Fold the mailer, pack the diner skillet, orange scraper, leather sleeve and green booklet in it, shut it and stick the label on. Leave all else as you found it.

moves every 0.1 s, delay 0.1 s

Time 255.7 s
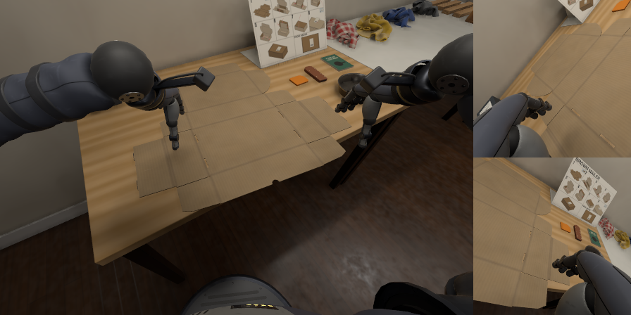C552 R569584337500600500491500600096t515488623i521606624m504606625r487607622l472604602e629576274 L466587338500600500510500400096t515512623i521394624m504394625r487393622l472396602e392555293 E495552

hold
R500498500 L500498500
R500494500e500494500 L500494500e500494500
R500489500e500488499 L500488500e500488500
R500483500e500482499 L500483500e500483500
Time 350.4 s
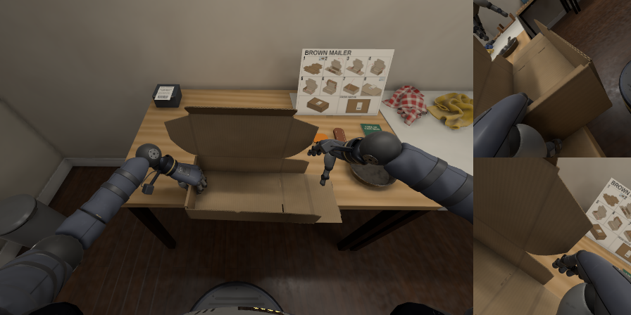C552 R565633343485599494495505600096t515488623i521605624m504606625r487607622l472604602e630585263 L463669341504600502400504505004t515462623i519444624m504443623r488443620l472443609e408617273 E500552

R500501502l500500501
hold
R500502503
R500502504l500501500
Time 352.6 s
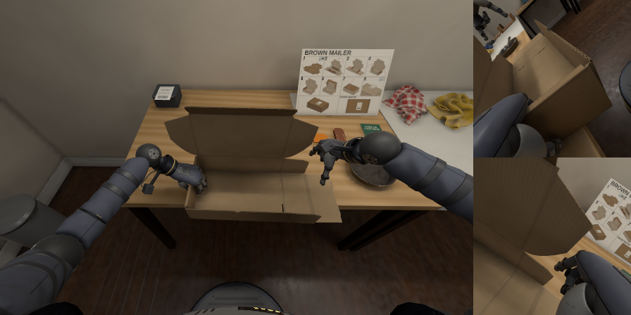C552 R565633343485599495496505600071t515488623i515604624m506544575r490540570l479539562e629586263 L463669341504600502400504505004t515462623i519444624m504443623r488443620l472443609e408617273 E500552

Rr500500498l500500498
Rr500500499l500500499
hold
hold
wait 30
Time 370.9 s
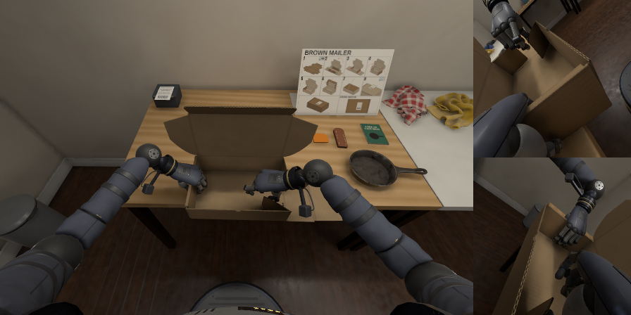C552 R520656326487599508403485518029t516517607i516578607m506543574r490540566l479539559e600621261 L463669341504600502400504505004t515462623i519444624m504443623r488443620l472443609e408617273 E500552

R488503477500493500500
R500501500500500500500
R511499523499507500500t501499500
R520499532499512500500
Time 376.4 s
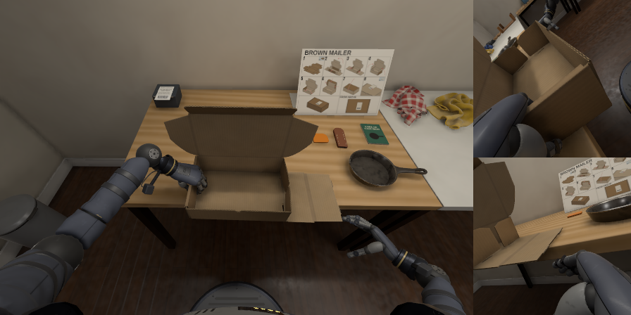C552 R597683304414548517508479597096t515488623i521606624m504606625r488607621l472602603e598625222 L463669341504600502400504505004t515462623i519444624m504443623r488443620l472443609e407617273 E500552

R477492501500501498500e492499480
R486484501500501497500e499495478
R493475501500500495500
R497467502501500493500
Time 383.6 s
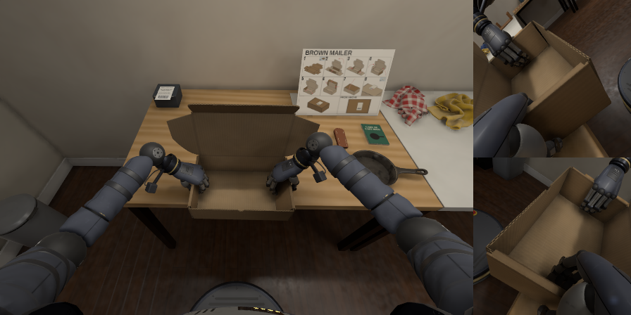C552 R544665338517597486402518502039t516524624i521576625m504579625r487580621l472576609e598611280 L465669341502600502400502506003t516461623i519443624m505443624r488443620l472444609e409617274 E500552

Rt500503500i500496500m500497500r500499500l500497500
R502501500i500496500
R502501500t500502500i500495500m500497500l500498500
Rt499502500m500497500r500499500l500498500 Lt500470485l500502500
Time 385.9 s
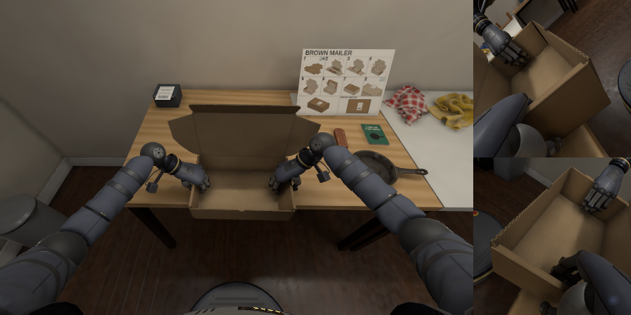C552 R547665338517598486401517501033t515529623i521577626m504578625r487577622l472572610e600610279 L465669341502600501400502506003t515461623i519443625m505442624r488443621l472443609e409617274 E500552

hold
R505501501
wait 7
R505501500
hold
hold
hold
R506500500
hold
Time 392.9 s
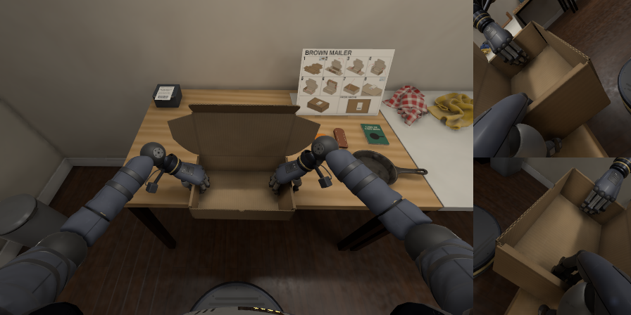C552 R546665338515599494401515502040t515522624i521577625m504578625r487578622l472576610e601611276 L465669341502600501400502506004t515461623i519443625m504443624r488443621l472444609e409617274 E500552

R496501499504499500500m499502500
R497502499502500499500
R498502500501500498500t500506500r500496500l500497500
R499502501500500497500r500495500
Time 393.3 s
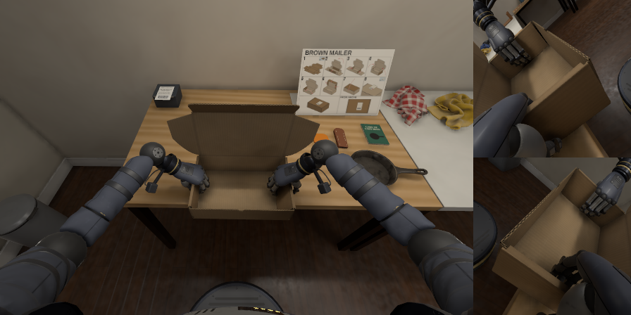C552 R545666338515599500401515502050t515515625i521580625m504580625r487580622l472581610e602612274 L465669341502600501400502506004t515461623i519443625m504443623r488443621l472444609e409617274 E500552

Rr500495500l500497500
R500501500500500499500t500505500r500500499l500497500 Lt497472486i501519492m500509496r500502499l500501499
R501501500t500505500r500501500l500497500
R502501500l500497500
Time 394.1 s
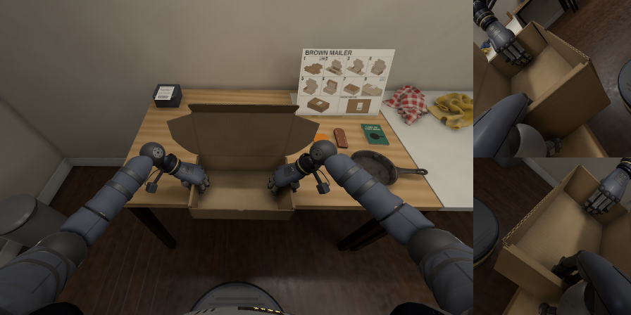C552 R546666338517599500401517502035t515528624i521578626m504579625r487577622l472576609e602612274 L465669341502600501400502506004t515461623i520443625m504443624r488443620l472444609e409617274 E500552

R502500500500500501500m500497499
R503500500500500502500i500495500m500497500l500499500
R503500501500500504500
R503500501500500504500
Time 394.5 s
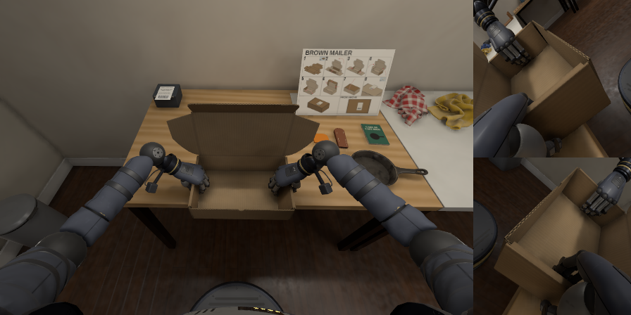C552 R546666338514599500401514502032t515532623i521578626m504578625r487577622l472574609e603612273 L465669341502600501400502506004t515461623i520443625m504443624r488443620l472443609e409617274 E500552

R503500500500500504500
R503501500500501504500
R503501501500500504500t500501500i500495499
R504500501500500504500t500502500i500494499m500496499
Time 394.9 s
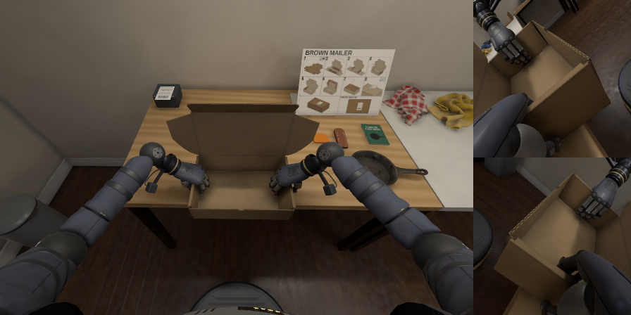C552 R546666338506600500400506502031t515532623i521578626m504578625r487577622l473574609e604612271 L465669341503600501400503506004t515461623i520443625m504443624r488443620l472443609e409617274 E500552

R504500501500500504500t500503499i500493499r500498500
R503500500500500504500t500504499m500495499
R504500500500500504500t500504499i500492499l500499500
R504501500500501505500t501504499i500492499
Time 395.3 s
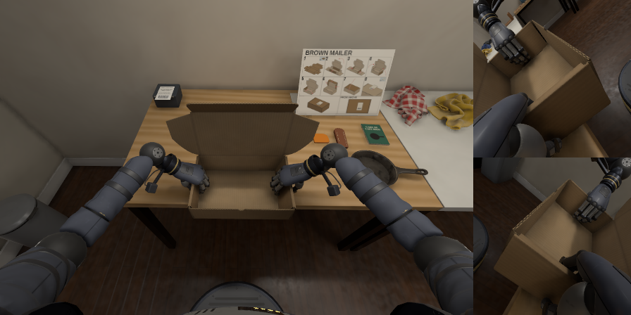C552 R546666338500600500400500501028t516535622i521578626m504578625r487577622l473574609e605613270 L465669341503600501400503506003t515461623i520443625m504443624r488443620l472443609e409617274 E500552

R504501501500501504500t501505499i500491499m500494499r501497499 Ll501502500
R504500501500500502500t501506499i500490499
Rt501506498i499489498m500493498
Rt501507498i499488498m501492499
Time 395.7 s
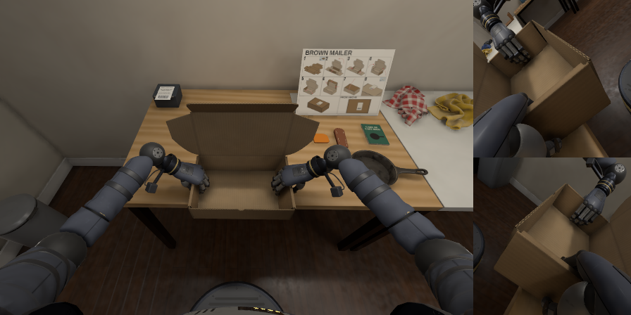C552 R547666337495600500400495501026t516537622i521577626m504577625r488577622l473574609e605613269 L465669341503600501400503506004t515461623i520443625m504443624r488443620l472444609e409617274 E500552

Rt501508497i499487498m501492498l500499500
Rt501509497i500487498r500497500
Rt501511496i500487498m500492498
Rt501512496i500487497r500497500
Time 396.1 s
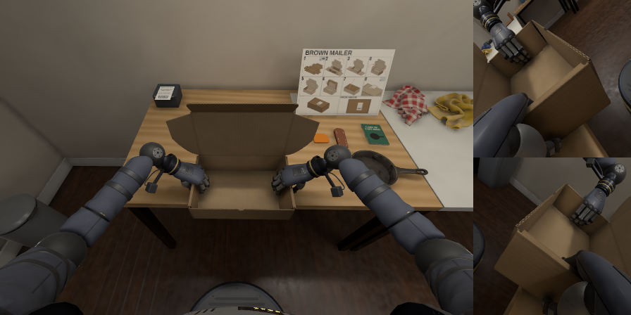C552 R547666338495600500400495501024t516537622i521576626m504576625r488576622l473573609e605613269 L465669341503600501400503506004t515461623i520443625m504443624r488443620l472444609e409617274 E500552

Ri499486497m500492498r500496499l500499500
Rt501513495i499486497m500492498
Rt501514494i499485497m500491498
Rt502515494i500485497l500499500
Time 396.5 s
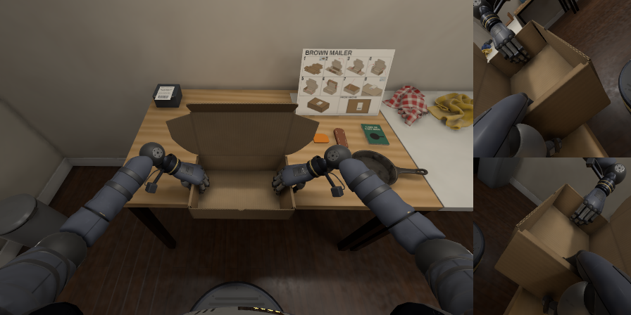C552 R547666338495600500400495501021t516539622i521574625m504575625r488574621l473573609e605613269 L465669341503600501400503506004t515461623i520443625m504443624r488443620l472444609e409617274 E500552

Rt502516494i500485497r500497500
Rt502517493i500484497m500491498r500497500l500499500
Rt502518492i499484496r500497500l500498500
Rt502519492i499483496m501490498r500496499
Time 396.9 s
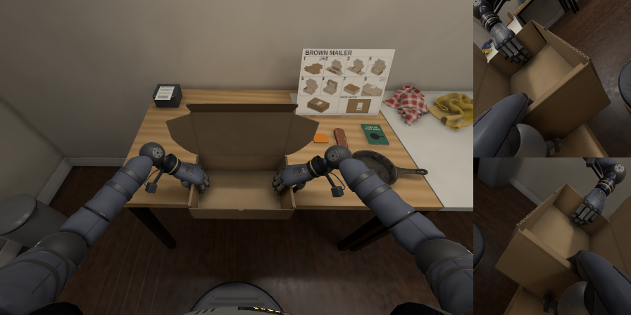C552 R547666338495600500400495501018t516540621i521572625m504573625r488573621l473572609e605613269 L465669341503600501400503506004t515461623i520443625m504443624r488443620l472444609e409617274 E500552

Rt503520491i499483496
Rt503521490i500483495m501491497r500496500l500498500
Rt503523489i500482495m500490497r500497500
hold
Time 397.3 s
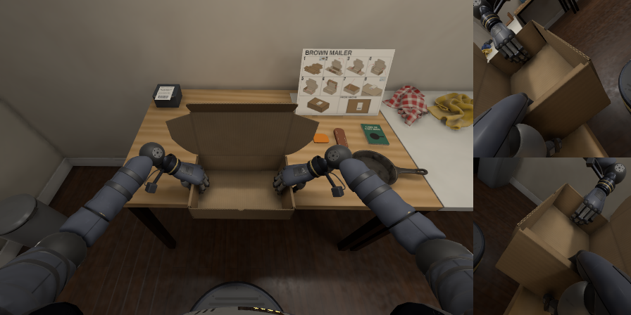C552 R547666338496600500400496501014t516541621i521569625m504570625r488570621l473570609e605613269 L465669341503600501400503506004t515461623i520443625m504443624r488443620l472444609e409617274 E500552

Rt503524488i499482495r500496499l500498500
Rt503525487m500491497
hold
Rt504526487i499484495r500497500l500498500
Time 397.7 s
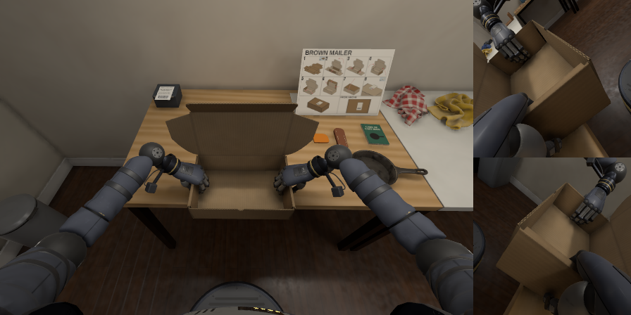C552 R548666338496600500400496502008t516543621i521566625m504567624r487567621l473568609e605613269 L465669341503600501400503506004t515461623i520443625m504443624r488443620l472444609e409617274 E500552

Rt504526486i499484495m500492498
Rl500498500
Rt504526486i500484495r500497500l500498499
R497499501500500500500t502518492i500490497m500495499r500498500l500499500
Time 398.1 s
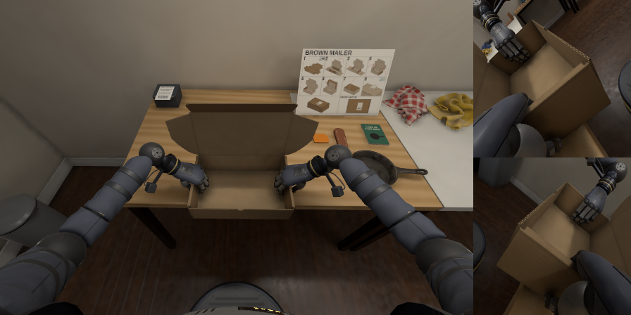C552 R548666338497600500400497502006t516544621i520564625m504565624r487566621l473566609e605613269 L465669341503600501400503506004t515461623i520443625m504443624r488443620l472444609e409617274 E500552

R494499501500500497500t501504498i500498499m500499499r500500499l500501500
R491499501500500494500t500499500i499502500m500502500r500502500l500502501
R489498501499500492500t500498500i500504500m500504500r500504500l500504500
R489498501499500492500t500499499i500505500m500505500r500505501l500505500
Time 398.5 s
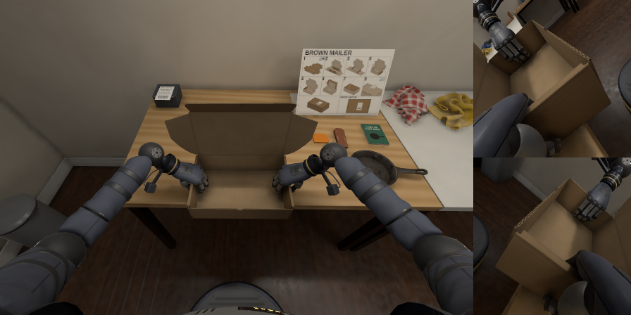C552 R546666338504600500400504502011t515539623i520564624m504565624r487566621l473567610e604613271 L464669341503600501400503506003t515461623i520443625m504443624r488443620l472444609e408617274 E500552

R490499502500500493500t500497499i500506500m500506500r500506500l500506500
R492500501500500494500t500488500i500509501m500509501r500509500l500508500
R495500500500500495500t500486500i500506501m500505501r500505500
R497502500500500496500t500497501i501497501m500496501r500496501l500497500
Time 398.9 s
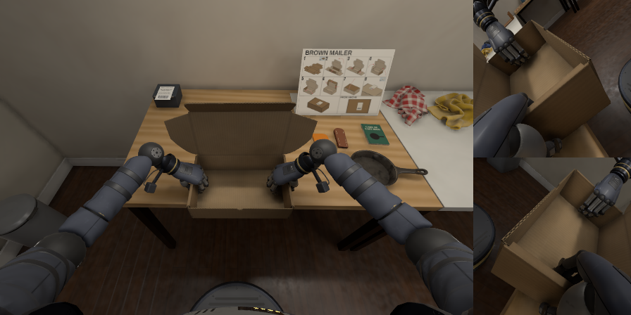C552 R543665338514599500401514502032t515526624i521573625m504574625r487575621l473575610e602612274 L464669341503600501400503506003t515461623i520443625m504443624r488443620l472444609e409617274 E500552

R499503500500500497500t500499501i500495500m500495500r500496501l500497500
R500502500500500498500t500500501i500495500m500495500r500495500l500497500 Lr500501500
R501501500t500499500i500494500m500495500r500494500l500496500
R502501500m500495500
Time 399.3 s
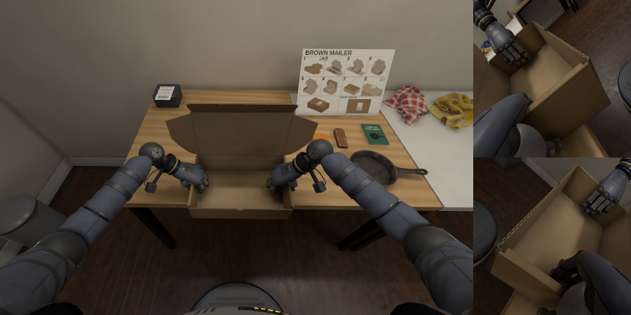C552 R543666338517599500402517502033t515521625i521569625m504569625r487570622l473573610e601612275 L464669341502600501400502506003t515462623i520443625m504443624r488443620l472444609e409617274 E500552

R503501500i500494500m500495500r500495500l500495500
R503501500500500500500i500494500m500495500r500494500l500495500
R503501500500500501500i500494500m500495500r500494500l500495500
R503500500i500494500m500495500r500494500l500494500
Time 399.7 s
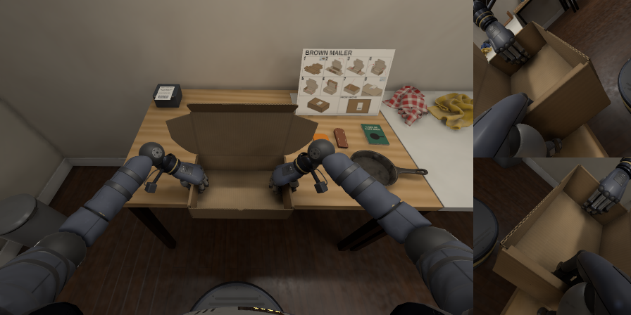C552 R544666338517599500401517502026t515521624i521561626m504562626r487562622l473566610e602612275 L464669341502600501400502506003t515462623i520443625m504443624r488443621l472444609e409617274 E500552

R503500500500500501500i500494500m500494500r500494500l500494500
R502500501500500502500i500494500m500494500r500494500l500494500
R502500501500500503500t500503500i500497499m500499500r500493500l500493500
R503501501500500503500t501514498i499492497m501497498r501497499l500493500
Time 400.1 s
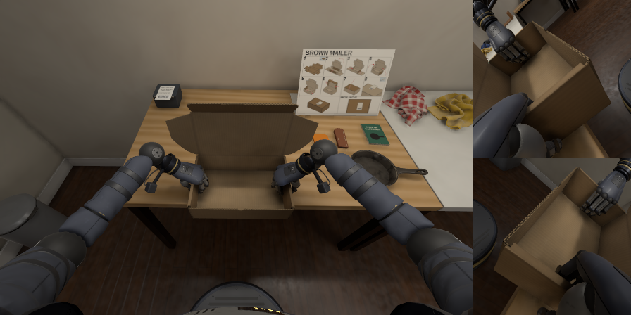C552 R545666338514599500401514501020t515521624i521557627m503557626r487556622l473559610e602612274 L465669341502600501400502506003t515462623i520443625m504443624r488443621l472444609e409617274 E500552

R504501500500500504500t502526492i499486493m501494496r501494498
R505501500500500504500t504535486i499480491m501491495r501493497
R505500501500501504500i499481491
R504500501500501504500t503528487i500478490m500490496r501494497l501497499
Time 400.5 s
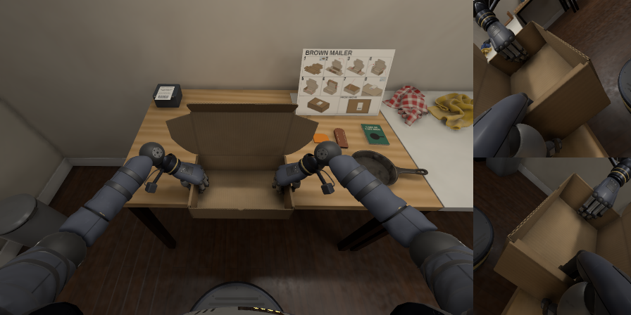C552 R545666338507600500400507501004t515535622i516553625m504554624r487554622l472553610e603612272 L465669341502600501400502506003t515461623i520443625m504443624r488443621l472444609e409617274 E500552

R503501501500500504500r501493497
R504501501500500504500t504528487i501477490m501489496
R504500501500501504500t504529487l500497499
R504500501500501504500
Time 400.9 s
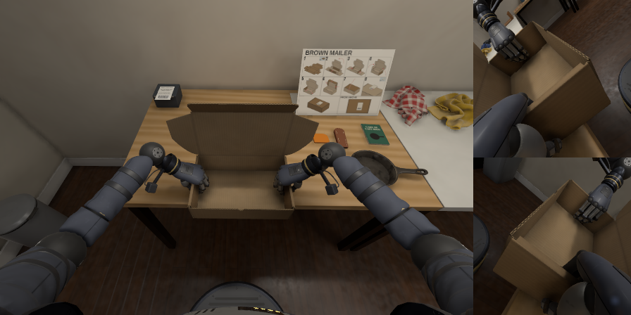C552 R545666338500600500400500501003t516535622i521553626m505553625r487553622l473553610e604613271 L465669341502600501400502506003t515461623i520443625m504443624r488443621l472444609e409617274 E500552

R504500501500501504500
R504501501500501503500
R504501501
hold
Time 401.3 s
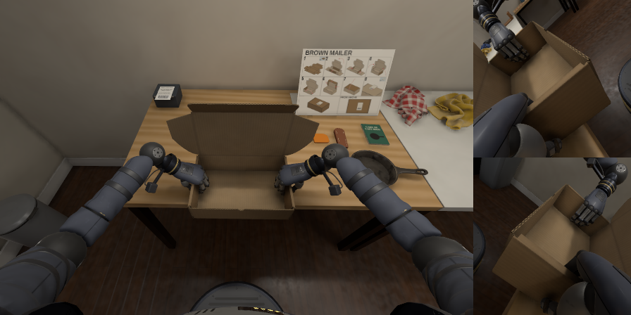C552 R546666338496600500400496500003t516535622i521553626m505553625r487553622l472553610e604613270 L465669341502600501400502506003t515461623i520443625m504443624r488443621l472444609e409617274 E500552

hold
R504502501t502526489i498480491l501496499
R504504501500502498500t501521491i499482492m500491495r501494498
R504505501500502497500t500518494i498484493m499492496r501495498
R505508501t500516495i499485494m499493497
R505513502500501501500t500514496m500494497
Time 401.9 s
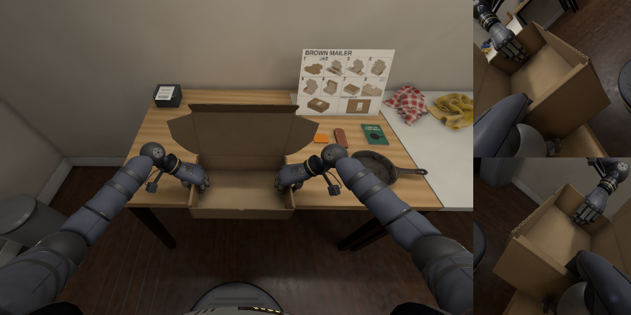C552 R546666338497600500400497501004t515534623i518553626m504553625r487553622l472553610e604613271 L465669341502600502400502506003t514461623i520443625m504443624r488443621l472444609e409617274 E500552

R506519502500501504500t501514496i501487495
R507523500i497489495m501496498r500497499
R507522500t501515495l500498499
R506518499t501514496
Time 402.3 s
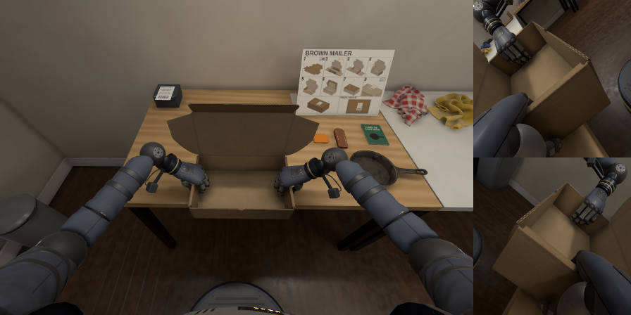C552 R546669339493600501400493500004t515533623i522551626m504552624r487552622l473552610e603614270 L465669341502600502400502506003t514461623i520443625m504443624r488443621l472444609e409617275 E500552

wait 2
Rt501513496i499490496r501497499
Rt502517494i498488495m500496498
R507516499t503528488i498482492m500493497r501495498
R506515499t504532485i498480490m500492496
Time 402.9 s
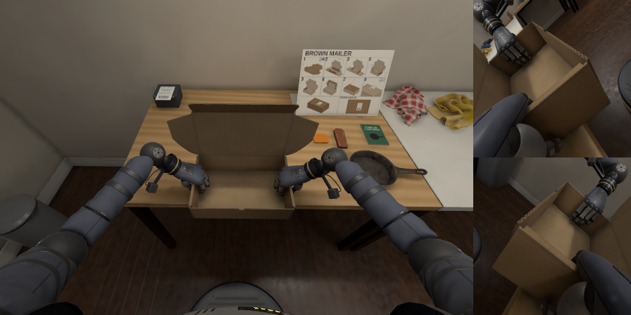C552 R546670339493600502400493500004t515533623i521551625m504552624r487552622l473552610e603615271 L465669342502600502400502506003t514461623i520443625m504443624r488443621l472444609e410617275 E500552

R506513500t504533485i499478490m501489496
R506512500t504533484
hold
hold
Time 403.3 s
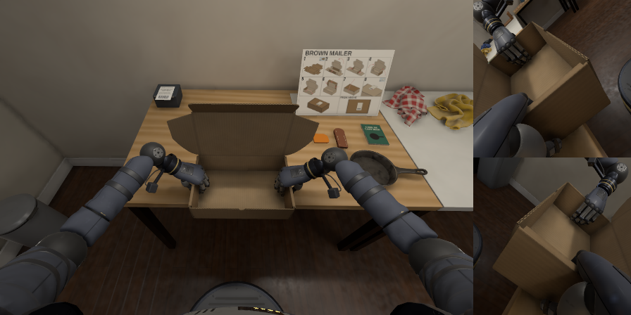C552 R546669339493600502400493500003t515533623i520551626m506552625r487552622l473552610e603614271 L465669341502600501400502506003t514461623i520443625m504443624r488443621l472444609e409617275 E500552

R504507500t504531486i498479490m499490495 L497502500t497474487i500517492m501507496
R502502502t503526490i499482492m499492496r501496498 L495502501t496479490i500515494m500506497
R498502515t503523491i498484493m499493496 L491502513t496482492i501513494m500505497r500501500
R494502530499501500500t502521493i498485494 L487502527t495485493i501512495l501501500
R493502538t502520493i497486494m500494497r500497499 L486502535500498499500t495487495m501505498
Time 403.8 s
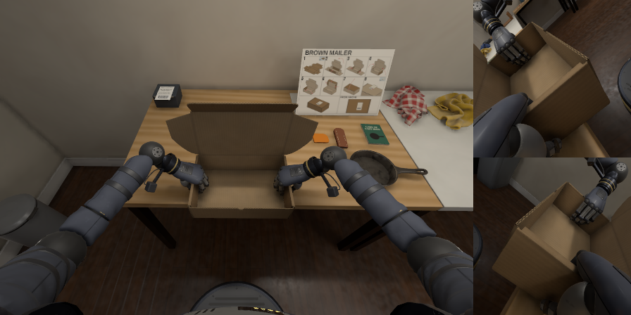C552 R544669341493600501400493500004t516533623i523551626m505552625r487552622l473552610e601614273 L464669343502600501400502506004t514461623i520442625m504442624r488443621l472444609e409617276 E500552

R494502536499500500500t500519493r500498499 L487502535t495488495i499511496
R497502522t502518494i500488495 L490502522m500504498
R501502508t501517494m500495497r501497499 Lt497489495i499510496
Ri499488495 Lt498489496m500504498
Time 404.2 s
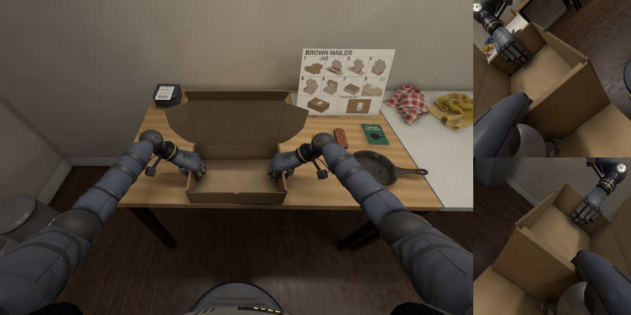C552 R541669353493600500400493499004t515533624i521551626m505552625r487552622l473552610e592612283 L460669355502600501400502505005t513462623i521442625m504442624r488443621l472444610e415612284 E500552

Rt501516495l500498500 Lr501500500l500500499
Lt498490497i500509497 B501500500
Rm500495498 B508500500
Ll501501500 B522500500
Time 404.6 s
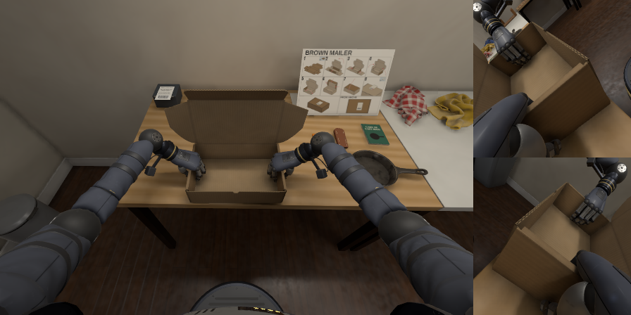C552 R540669354493600500400493499004t515532624i520551626m504552625r488552622l472552610e591612284 L460669355502600501400502505005t513462623i521442625m504442624r488442621l472443609e415612285 E500552

B536500500
B548500500
Lt499490496 B555500500
B557500500
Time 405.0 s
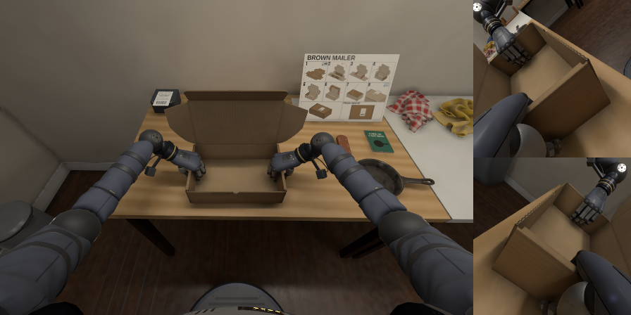C552 R540669354493600500400493499005t515532624i520551626m504552625r488552622l472552610e591612284 L460669355502600502400502505005t513462623i521442625m504442624r489442621l472444609e415613285 E500552

B554500500
L497502500 B547500500
B535500500
Lt500490497m500503499r499501500 B521500500
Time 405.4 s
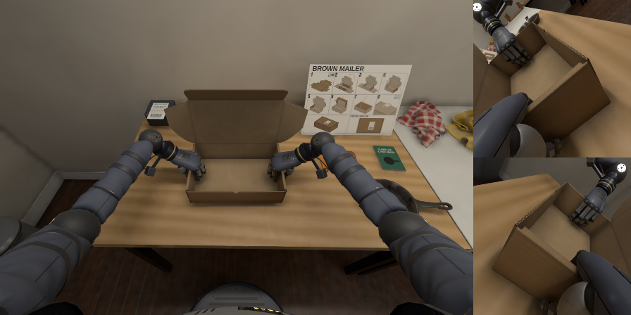C552 R541669354493600500400493499004t515532624i520551626m504552625r488552622l472552610e591612283 L460669355502600501400502505005t513462623i521442625m504442624r489442621l472444609e415612284 E500552

hold
Ri500489496r500498499l499497499
hold
hold
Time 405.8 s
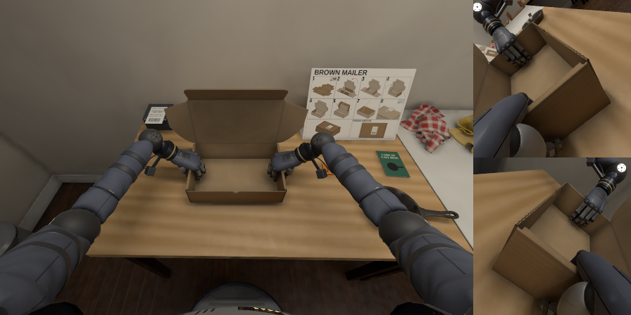C552 R541669354493600500400493499005t515532624i521551626m504552625r488552622l472552610e591612284 L460669355502600502400502505005t514462623i521442625m504442624r488442621l472444609e415612285 E500552

hold
R504502501
hold
Lt501490496i499510496m500504498r500502499l500501500
Rt500516494i497488495l501497499
hold
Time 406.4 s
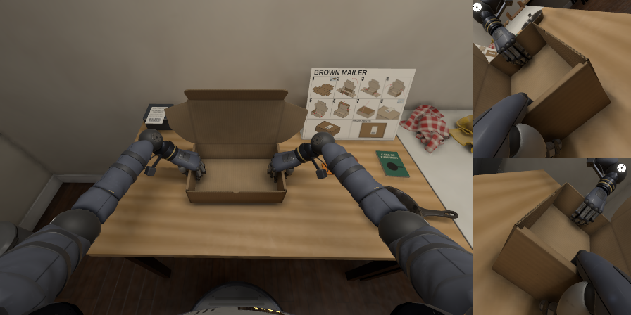C552 R541669354493600500400493499004t515532624i522551626m504552625r487552622l472552610e591612284 L460669355502600502400502505005t514462623i520442625m504442624r487443621l472444609e415612285 E500552

R500500500500500500500t500510497i499493497m501497498r500499499l500498499 L500500500500500500500t501494498i500506498m500502499r500501500
Rt500502500i501498500m500499500r500499500l500499500 Lt500499500i500501500m500501500r500500501l501500500
Rt500499500i501501500m500501500r500501500l500502500 Lt500501500i500498500m500498500r500498500l500498500
Rt500498500i501503501m499503500r500503500 Lt500502500i500497500m500497500r500497500
Rt500497500i501504501m500504500r500504500l502500499 Lt500503500i500496500m500496500r500496500l500496500
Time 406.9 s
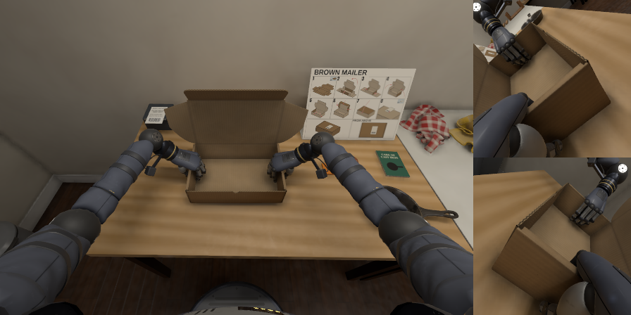C552 R540669354493600500400493499008t515530624i522553626m504553626r487553622l472553610e592612284 L460669355502600502400502505008t514464624i520441625m504441624r487442621l472443609e415612285 E500552

Rt500495500i501508500m500509500r500508500l499509500 Lt500507500i500494500m500494500r500492500l499491500
Rt500488500i500518499m500515500r500517500l499526499 Lt501512501i500490500m500490501r500490500l500487500
Rt500491500i499516500l500521499 Lr500491500
Rt500496500i499511499m500509500l500511499 Ll501492500
